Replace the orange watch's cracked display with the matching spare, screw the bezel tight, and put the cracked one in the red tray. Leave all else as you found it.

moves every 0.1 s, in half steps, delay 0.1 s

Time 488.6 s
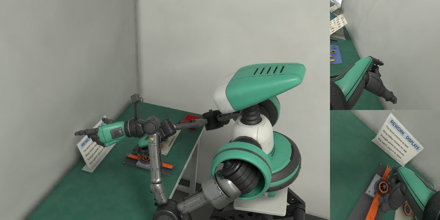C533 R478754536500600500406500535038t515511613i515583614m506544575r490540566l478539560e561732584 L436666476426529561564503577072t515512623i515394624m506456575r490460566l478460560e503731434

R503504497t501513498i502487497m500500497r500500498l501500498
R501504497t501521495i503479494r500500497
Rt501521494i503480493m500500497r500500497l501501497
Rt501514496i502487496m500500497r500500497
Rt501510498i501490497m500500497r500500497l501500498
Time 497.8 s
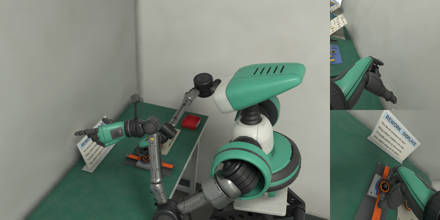C533 R479755535500600501407500537025t517520606i517574608m506543566r491540559l479540554e548688595 L435666476426529561564503577072t515512623i515394624m506456575r490460566l478460560e503731434

R498502501500410500500t499506499m500501498r499501498
R498502501500410500500
R498500501500410500500
R498502501500410500500
R496502502500410500500m500501499r500502499l500501499
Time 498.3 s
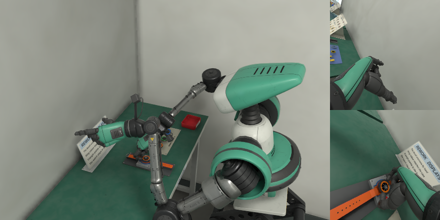C533 R479756535500600502409501459025t516519607i517574607m506544564r490542556l478541552e558685603 L436666476426529561564503577072t515512623i515394624m506456575r490460566l478460560e503731434

R496502502500414500500
R496500502500422500500
R500500500498434501500
R500500500497450499500
R500502500499466498500
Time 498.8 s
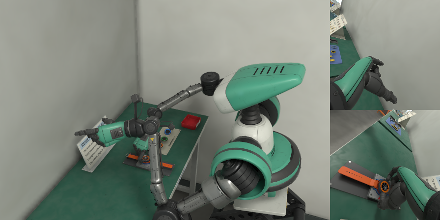C533 R478755535498600502458501409026t517519607i517574607m506545563r490543556l478542551e556690601 L435666476426529561564503577072t515512623i515394624m506456575r490460566l478460560e503731434

hold
R500502500500494500500
hold
hold
R500500500t500504499i501496499
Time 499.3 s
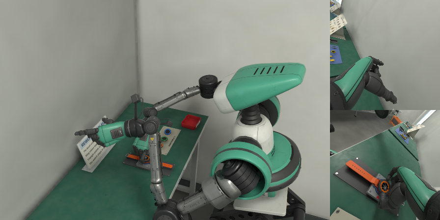C533 R478755535498600501473500404026t517519607i517574607m506545563r490543556l478542551e554693599 L436666476426529561564503577072t515512623i515394624m506456575r490460566l478460560e503731434

R500498500500504500500t500501500i500499500
R500498500500512500500t500499500i500501500
R500498500500528500500t498498500i499502500
R501498502500544500500t498497501i499503500
R501496502498562501500t500497502i500503500e523466519
R503496501498572501500t501498501
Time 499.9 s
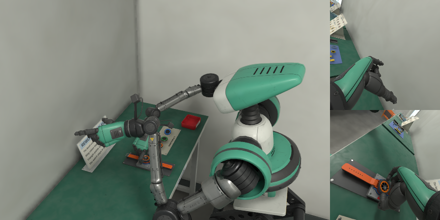C533 R478755535498600502455501410029t515517607i516576608m506545563r490543556l478542551e556691601 L435666476426529561564503577072t515512623i515394624m506456575r490460566l478460560e503731434

R502498499498576501500i500502501m500499504r500498504l500499503e515472511
R504500498498576501500t500499500m500498507
R504500498498578501500m500498507r500498507l501498506
R502498499498586501500m500500506r500500504l500499503
R499498498498592501500m500500505r500500504l500500503
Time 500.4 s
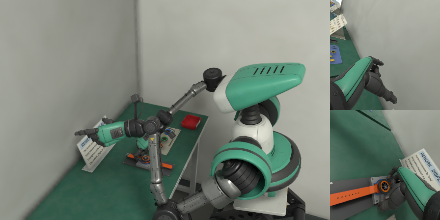C533 R479755535499600502410500456031t516515608i516579608m506543569r490541560l478540554e559686604 L435666476426529561564503577072t515512623i515394624m506456575r490460566l478460560e503731434

R499498498499598503500l500500502
R501500497501600502500r500500502e446518458
R502500499500602500500r500500502
R502500499500602500500l501500501e435518438
R501500497500602500500r500499501
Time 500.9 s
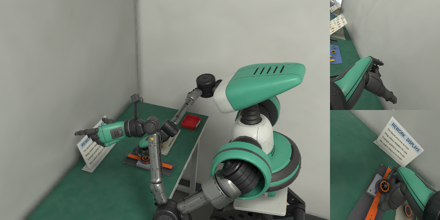C533 R479755535498600501408498539032t516515608i516579609m506543574r490541565l478540558e549691596 L435666476426529561564503577072t515512623i515394624m506456575r490460566l478460560e503731434

R501500497500602500500
R503502497499602498500l500499501e447512425
R503502497499596498500e450480427
R501498497499588498500e458462435
R501498497500572500500e470470448
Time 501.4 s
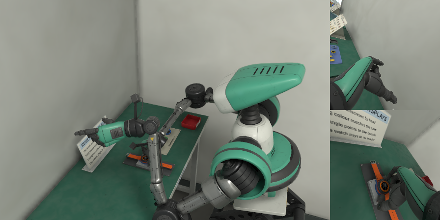C533 R479755535498600501472498596032t516515608i516579609m506543574r490540566l478539559e536694578 L435666476426529561564503577072t515512623i515394624m506456575r490460566l478460560e503731434

R501500497500554500500e482486462
R502500499500534500500
R502502499499516498500e495496489
hold
R500498500500500500500
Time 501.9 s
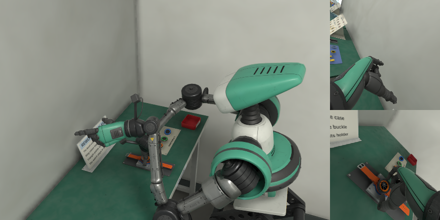C533 R479755534498600502514499599032t516515608i516579609m506543574r490540566l478539560e531690570 L435666476426529561564503577072t515512623i515394624m506456575r490460566l478460560e504731434

R500498500
R498500501t500504498i500495499
R496502502497500499500
R496502502
Rt501505500i500500499
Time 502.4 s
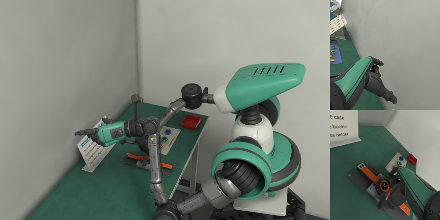C533 R479755534499600501514499599027t516518607i516576608m506543574r490540566l478539560e531689569 L436666476426529561564503577072t515512623i515394624m506456575r490460566l478460560e503731434

R499500498500492500500
R500500500500478500500t501500500i500498500
R501500502500460500500t500501499i501494499m500500499r500500499l501500499
R499500503500442500500t499503499i501492499m500500497r500500497l501500497
R500500500500428500500t499505499i501493498
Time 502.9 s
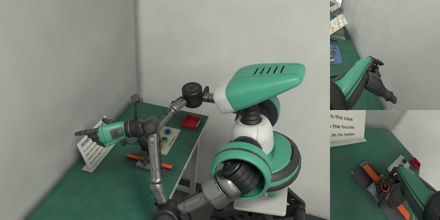C533 R479756535499600500500500600025t517520606i516576607m506543574r490540566l479539559e532688572 L435666476426529561564503577072t515512623i515394624m506456575r490460566l478460560e503731434

R500500500500418500500t500506499m500500497r500500497l501500497
R501500502502412499500t500506499m500500497r500500497l501501497
R501500502502410499500m500500497
R501502502501410502500m500500497r500500497l500500498
R499502503500412500500m500500497l500500498
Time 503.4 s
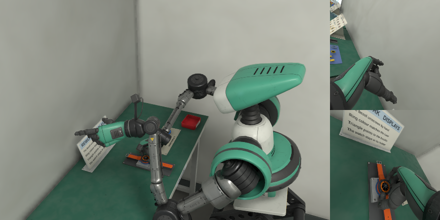C533 R479755535499600501434499575025t517520606i516575607m506543569r490540561l479540555e540683585 L436666476426529561564503577072t515512623i515394624m506456575r490460566l478460560e503731434

R499502503502410499500m500500497r500501497l500500498
R498502501503410501500
R498502501501410502500m500501497l500501499
R498502501500410500500r500501499l500501499
R498502501500410500500
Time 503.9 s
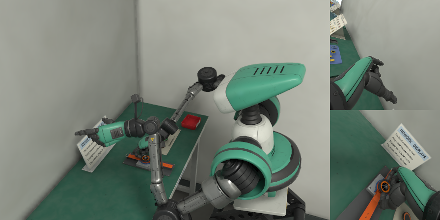C533 R478756535499600501400499504025t516520606i516575607m506544565r490541558l479540552e553682599 L436666476426529561564503577072t515512623i515394624m506456575r490460566l478460560e503731434

R498502501500412500500
R498500501500412500500m500501499r499501499l500501499
R496502502501412502500
R496500502501414502500
R498500501501422502500
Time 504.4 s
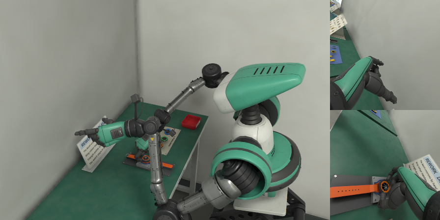C533 R478756535499600502427500432026t517520606i516574607m506545562r490542556l478542551e557680602 L436666476426529561564503577072t515512623i515394624m506456575r490460566l478460560e503731434

R498502501500434500500
R500502500500450500500
R500502500500468500500
hold
hold
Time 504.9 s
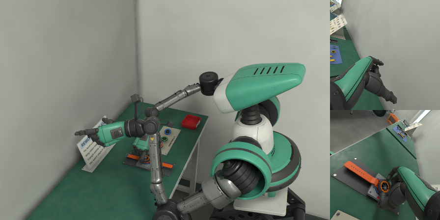C533 R478756535497600501470500405026t517520606i516574607m506545562r490542556l478542551e554689600 L436666476426529561564503577072t515512623i515394624m506456575r490460566l478460560e503731434

hold
R500500500t499503499i500496499
R500498500502502499500t500501500i500499500
R500498500500512500500t499499500i500501500
R500496500498528501500t500498500i500502500
R501496502498544501500t499497501i499503500
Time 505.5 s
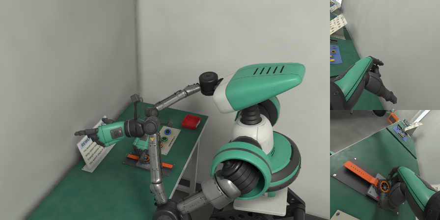C533 R478755535497600501466500406027t517519606i516575607m506545562r490542556l478542551e554689600 L435666476426529561564503577072t515512623i515394624m506456575r490460566l478460560e503731434

R501496502498560501500t500497502i499503501e515458511
R502498499497568499500m500499505r500498503l500499501
R504498498497568499500t500498501m500498507r500498506l501498505
R506500498497566499500m500499508r500500505l500499504e509496505
R504500498498570501500m500500506r500500503l500499503
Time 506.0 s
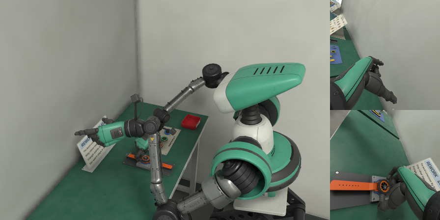C533 R478755535498600501423499437031t516515608i516579608m506544568r490540560l478540554e558679602 L435666476426529561564503577072t515512623i515394624m506456575r490460566l478460560e503731434

R500502500498580501500m500500505r500500502l501498503
R498498501498588501500r500500502
R499498498498596501500r500500502l501499502
R499498498498600501500r500500502l500500501
R499500498498600501500r500500502l500501501e441520451
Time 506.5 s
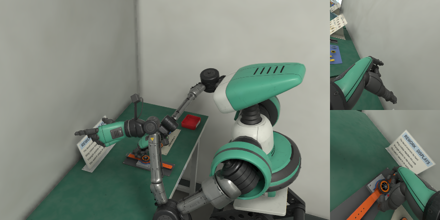C533 R479755535498600500400498507032t516515608i516579608m506543574r490541564l479538558e556685601 L436666476426529561564503577072t515512623i515394624m506456575r490460566l478460560e503731434

R502500499500600500500
R502500499500602500500l500501501e436520434
R501500497499602498500
R501500497499602498500e446526427
R503502497499600498500e452506427
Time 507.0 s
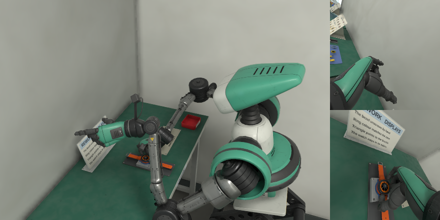C533 R478755535497600500442498582032t516515608i516579608m506544574r490541566l478539559e541691587 L435666476426529561564503577072t515512623i515394624m506456575r490460566l478460560e503731434

R503502497499592498500e460494434
R501498497499580498500e471490447
R502502499497560499500e479490459
R500500500498542501500e486484471
R500500500500522500500
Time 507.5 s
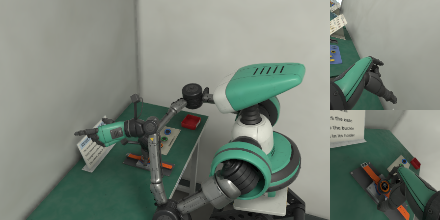C533 R479755534497600501507500600032t516515608i516579608m506544574r490541566l478539559e532691572 L435666476426529561564503577072t515512623i515394624m506456575r490460566l478460560e503731434

hold
hold
hold
Rt500505498i501495499
R500502500499500498500
R498502501498500496500
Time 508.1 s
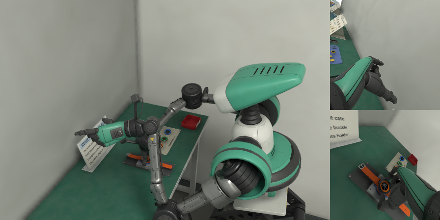C533 R479755534497600501514499599028t516517607i516576608m506544574r490541566l478539559e531689570 L435666476426529561564503577072t515512623i515394624m506456575r490460566l478460560e504731434

Rt500503500i500501500
R500500500500492500500t500502499i500497499
R500500500500476500500t501504499i501494498m500500497r500500498l501500498
R501500502500458500500t500506499i501491498r500500497
R501500502500442500500m500500497l501501497
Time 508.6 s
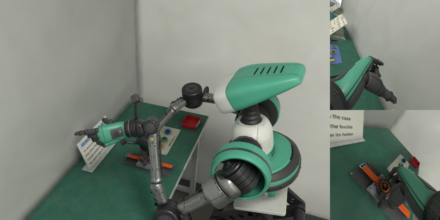C533 R478755535499600500503500600025t517520606i516575607m506544572r490541565l479539558e532689571 L435666476426529561564503577072t515512623i515394624m506456575r490460566l478460560e504731434

R500500500500428500500m500500497r500500497
R500502500500416500500m500500497r500500497l500500498
R500502500501410502500m500500497l500500498
R501502502503410501500m500500497r500500497l500500498
R501502502502410499500
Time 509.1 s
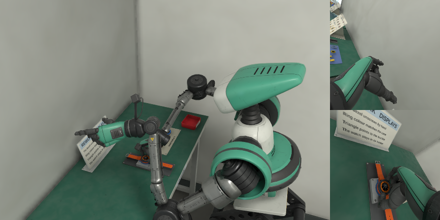C533 R478755535498600500439499579025t516519607i516574607m506544568r490541560l479540554e538684583 L436666476426529561564503577072t515512623i515394624m506456575r490460566l478460560e504731434

R501502502502410499500m500500497r500501497l500501498
R500502500501410502500
R500502500501410502500
R500502500502410499500m500501498r500501498l500501499
R500502500502410499500
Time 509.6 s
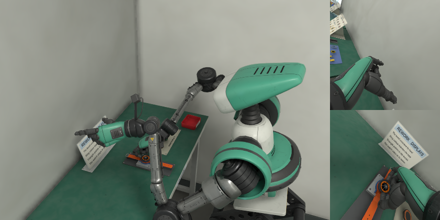C533 R478755535498600501401498511025t516520607i516575608m506544564r490541557l478541552e551682597 L436666476426529561564503577072t515512623i515394624m506456575r490460566l478460560e504731434

R498502501500410500500
R499502503500410500500
R499502503500412500500
R496502502501414502500
R494502502501416502500
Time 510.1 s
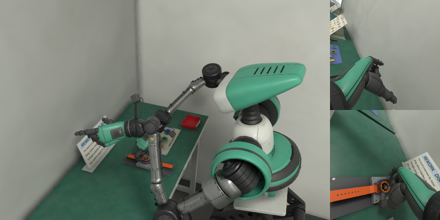C533 R479756535498600502423500437025t516519607i516574607m506545563r490542556l478542551e558679602 L436666476426529561564503577072t515512623i515394624m506456575r490460566l478460560e504731434

R496502502500422500500
R498502501500436500500
R500502500500452500500
R500502500499470498500
hold
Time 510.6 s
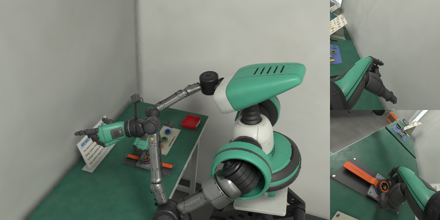C533 R478755535496600501469500405025t516519607i516574607m506545563r490542556l478542551e555688600 L436666476426529561564503577072t515512623i515394624m506456575r490460566l478460560e504731434

hold
hold
R501496502502500499500
R501490502
hold
Rt501507498r500501500
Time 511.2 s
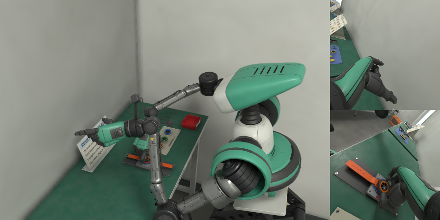C533 R478755535497600501472501404025t516519607i516574607m506545563r490542556l478542551e554689600 L435666476426529561564503577072t515512623i515394624m506456575r490460566l478460560e504731434

R500498500
hold
hold
hold
R500496500 Lt500495501i500505501
R500490500 L503502501t500489502i500510502
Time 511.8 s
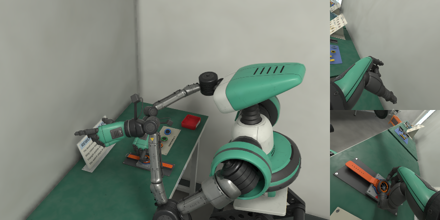C533 R478754535497600501472501404025t517519607i516574608m506545563r490543556l478542551e554689600 L435666476426529561564503577072t515512623i515394624m506456575r490460566l478460560e504731434

R500484500 L508514510492506501500t500489501i500512501
R501478502500502500500 L515528520483512501500t500489499i500513495
R501468513498508501500 L520542528477518501500t500490494i500511491
R501462528498516501500 L527552534473522503500t500489487i500507491
R499472555500526500500e533478523 L529556538470524501500t500495493i500504492
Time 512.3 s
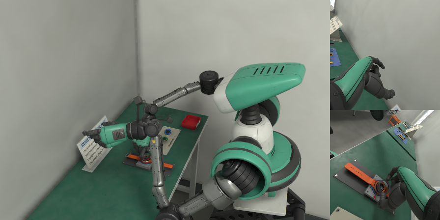C533 R478750536497600501470500405025t517519607i516574608m506545563r490543556l478542551e555687601 L438671480430535563569510571045t515496623i516414621m506456575r490460566l478460560e506733431

R496484575499534498500e541482526 L529556540468524502500t500498494i500503494
R496494584497538499500e546490527 L529556538468524502500t500497497i500502498
R495498587498538501500e545494525 L529558540468524502500t500493497i500505500m500500498r500500499l501500498
R495498587500538500500 L529556540470524501500t500499500i500501500m500500499r500500501l501501500
R495498587500536500500 L528558541470524501500t500497500i500504498m500500499r500500499l500500499
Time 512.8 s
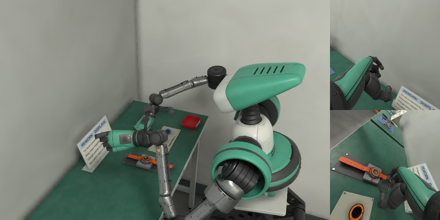C533 R477746554497600501444499417025t517519607i516574608m506545563r490543556l478542551e565683607 L446687490443551564582529550033t516486612i516420613m506456574r490460565l478460559e512738422

R495498587500536500500 L528556541468524502500t500495500i501506498m500500497r500500497l500500497e509496470
R495500587500538500500 L529556540468524502500t500501498i500497500m500500501r500500501l500500501
R495500587500538500500 L529556540468524502500i499495500r500500502l500500501
R495506582500536500500 L529558540470524500500r500500502
R496526573501536502500e520500507 L528556541470524500500
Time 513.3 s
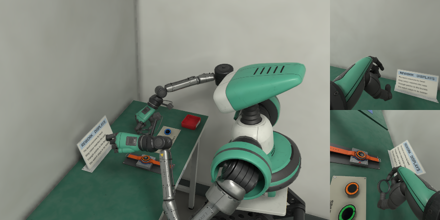C533 R475745576498600501420498440025t517519607i516574608m506545563r490543556l478542551e574683611 L453702500454568558589541522032t515485611i516421612m506456573r490460566l479461559e515738416

R496546558501536502500e512502504 L528556541468524502500
R497552534498530501500e503506501 L528558542468526502500
R497546514500522500500 L528556542468524502500
R499538503500512500500 L530556542470524501500
R500526500 L532552545470524501500
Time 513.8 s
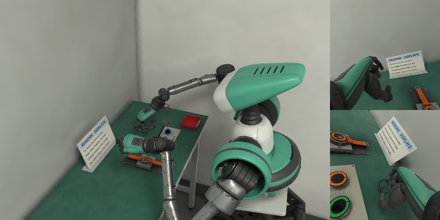C533 R474756589497600501406498465025t517519607i516574608m506545563r490543556l478542551e577684612 L461718510465582545590543491034t516487611i515419611m506456574r490460566l478461559e514737416

R502516499 L534554551471518493500
L537552554470510484500
R500500500 L539550557469504478500e476496583
L539546562470500475500e479492591
L538548560470500474500
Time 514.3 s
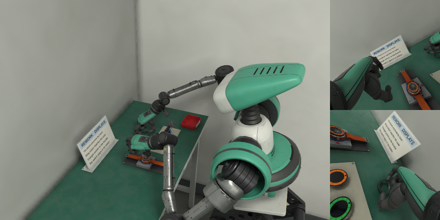C533 R474759588497600501406498467025t517519607i516574608m506545563r490543556l478542551e576685612 L470732523478594525590530469034t516487611i515419611m506456574r490460566l478461559e510737429

R500498500 L536550555472500475500
L528550541476500478500
L518546527480500482500e493488540
Rt499507498 L507538512487500490500e488486514
L502528504e490490496
